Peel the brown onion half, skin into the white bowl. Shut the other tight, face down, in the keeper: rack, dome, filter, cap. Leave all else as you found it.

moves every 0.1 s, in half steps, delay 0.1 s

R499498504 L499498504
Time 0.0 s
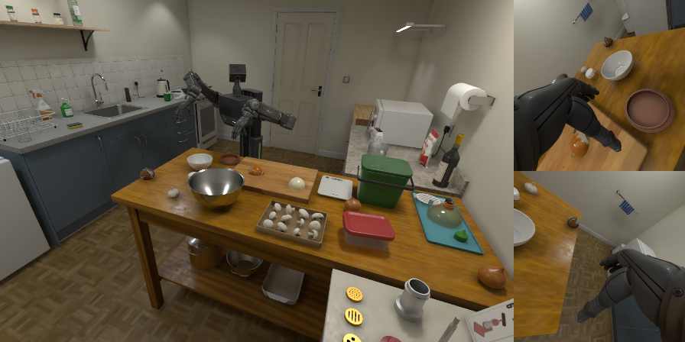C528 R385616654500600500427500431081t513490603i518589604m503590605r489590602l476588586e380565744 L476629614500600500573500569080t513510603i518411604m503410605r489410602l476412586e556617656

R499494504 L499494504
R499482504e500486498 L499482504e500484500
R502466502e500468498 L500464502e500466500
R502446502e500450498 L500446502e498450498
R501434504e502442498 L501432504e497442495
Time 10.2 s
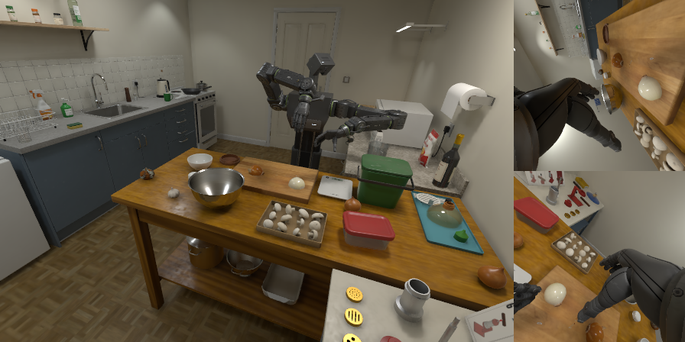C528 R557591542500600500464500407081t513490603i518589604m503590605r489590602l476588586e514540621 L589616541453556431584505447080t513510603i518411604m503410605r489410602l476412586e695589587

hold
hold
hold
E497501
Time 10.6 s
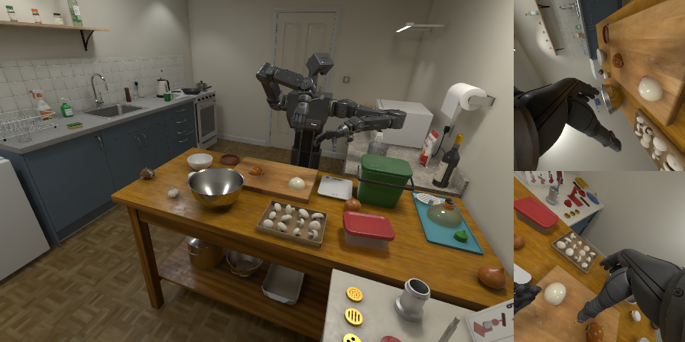C528 R557591542500600500464500407081t513490603i518589604m503590605r489590602l476588586e514540621 L588616541454556431584505447080t513510603i518411604m503410605r489410602l476412586e695589588

E480505
R497498505 E451512
E415521
E384529
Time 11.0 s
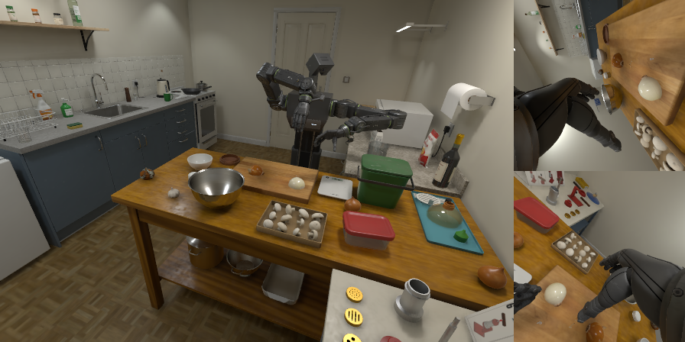C528 R557591542500600500464500407081t513490603i518589604m503590605r489590602l476588586e514540621 L589616541454556431584505447080t513510603i518411604m503410605r489410602l476412586e695589588

E366534
E363535
E376532
E404524
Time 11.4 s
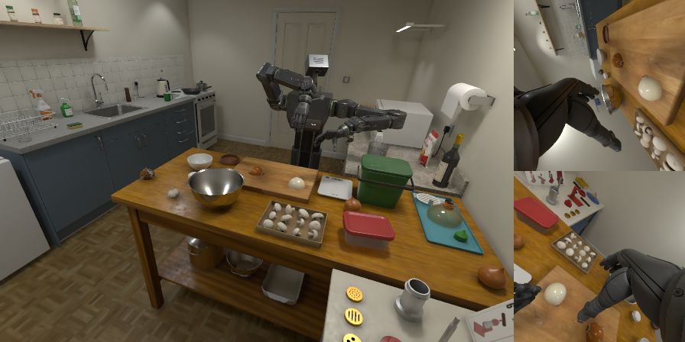C528 R557591542500600500464500407081t513490603i518589604m503590605r489590602l476588586e514540621 L589616541453556431584505447080t513510603i518411604m503410605r489410602l476412586e695589588

E441515
hold
hold
hold
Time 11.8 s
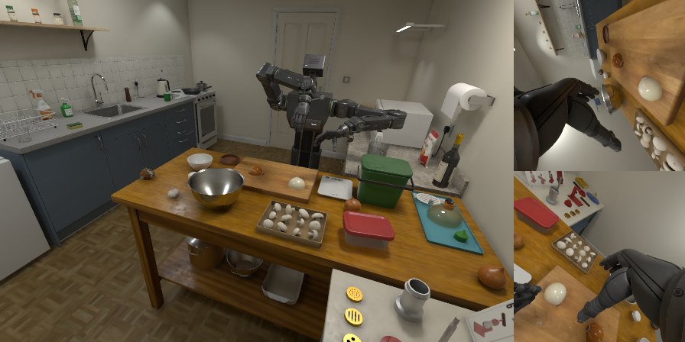C528 R557591542500600500464500407081t513490603i518589604m503590605r489590602l476588586e514540621 L589616541454556431584505447080t513510603i518411604m503410605r489410602l476412586e695589588

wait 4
Ri499500500m500493500r500498500
Ri497500500m500474495r500479500l501492504
Ri496500500m501455478r501454487l503466504
Ri496500500m502456461r502450465l506447486
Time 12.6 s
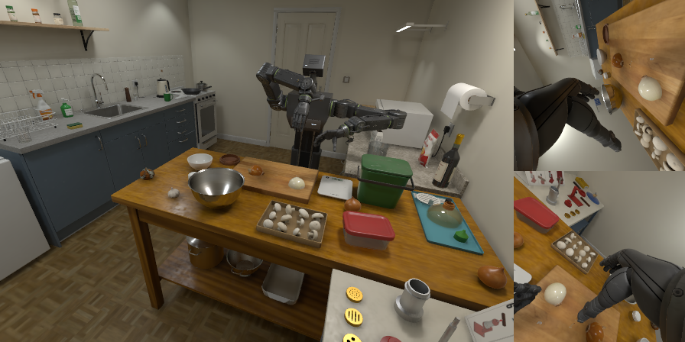C528 R557591542500600500464500407079t513490603i516589604m503573603r489578603l477584588e514540621 L589616541454556431584505447080t513510603i518411604m503410605r489410602l476412586e695589588

Rm501473463r502466454l505455465
Rm500491478r501489468l503477463
Rm501498492r501498486l500497477
Rr500500496l500500493
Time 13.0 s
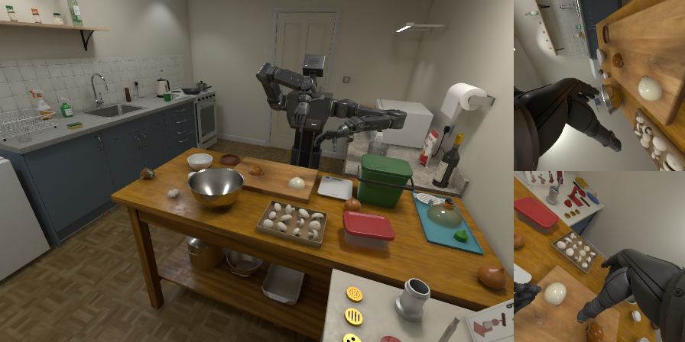C528 R557591542500600500464500407060t513489603i513588604m505537565r491534560l482532560e514540621 L589616541454556431584505447080t513510603i518411604m503410605r489410602l476412586e695589588

hold
Rl501500497 Lt500503499i500496498m500498499
Rl500501497 Lt500510495i500489494m500492496r500495498l500498499
Lt499516491i500483490m500488493r500488493l499492495
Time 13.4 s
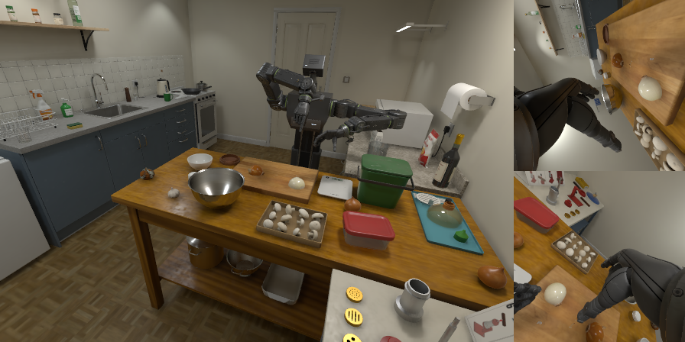C528 R557591542500600500464500407060t513489603i513588604m506536563r492534556l482532551e514540621 L589616541454556431584505447080t513512603i518410604m503409605r489410602l476412586e695589588

Lt499517488i500481487m500482488r500485491l499489491
Lt498512490i500486489m500487490r500485489l498485486
Li500492492m500491493
Lr500494494
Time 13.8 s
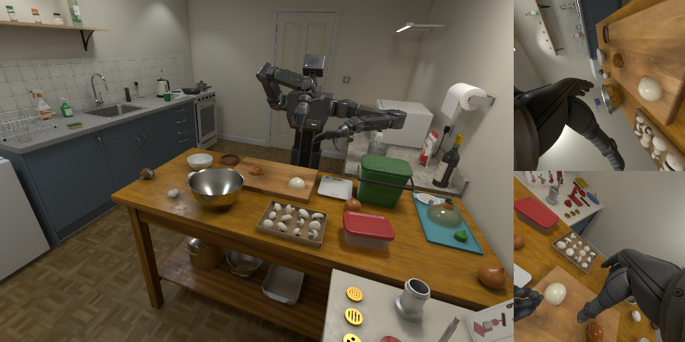C528 R557591542500600500464500407060t513489603i513588604m506536563r491534556l482533550e514540621 L589616541454556431584505447080t511530591i518392593m503392593r489393592l475400576e695589588

Lt500501499m500498498l499497496
R495500504t500503501i500497501 L496498501t502497502i500506505m500504503r500505504l502504504
R485502507500498500500t500509501i500491501 L487496494t502492507i500512510m500510508r500511509l502509509
R468506513500494500500t500511501i500488501 L473494482t501489508i500513509m500512509r500512509l502511510
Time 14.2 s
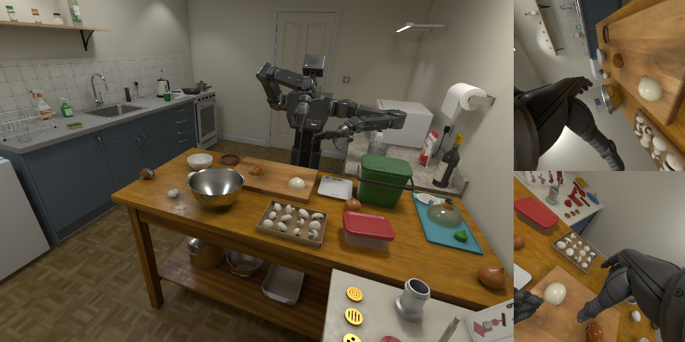C528 R557591542500600500464500407058t513491604i513586605m506536563r491534556l482533550e514540621 L589616541454556431584505447080t512530590i518393593m503392593r489392590l475399574e695589588

R445514518500490500500t500512500i500490500 L451488466t501490507i500508505m500512508r500512508l500505504
R422524524500486500500t500511500 L431484449i500507503m500506503r500506503l500503502
R397538532500480500500t500512500i500494499e407522543 L405480437t500496502i500504502m500505503r500504502
R382550537500476500500t500514500i500490500e396532554 L388478430t500495503
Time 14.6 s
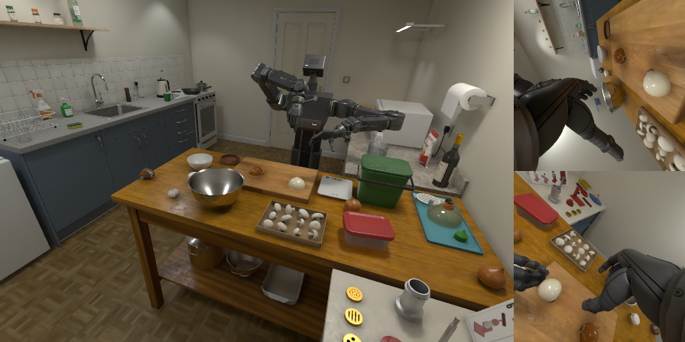C528 R548594545500600500470500405037t513505604i513574606m506536563r491534556l482533550e507541624 L581615534453556432584505447080t513519599i517405601m503404601r489405599l477409584e689589581

R376564539500474500500t500512500i500489500e391544559 L372476433t500499501i500502501m500502501r500501501
R376572539500474500500t500510500i500489500e396554560 L363476442t500491502i500509503m500506501
R380582538500474500500t500508500i500488500e403564557 L358480459t500502499i500500501m500501500
R384588536500472500500t500507500i500494500e412568559 L355484476t499500500m500499500l499497498
